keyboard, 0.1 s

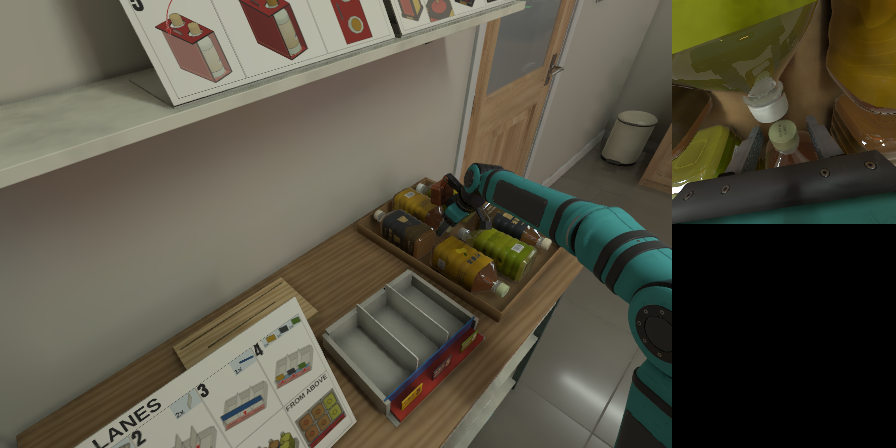R 296 727 848, -24 93 28, -77 0 -64, 60. Camera 769, -4 63 78, 100 7 0

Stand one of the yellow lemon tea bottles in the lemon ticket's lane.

> i1 x9
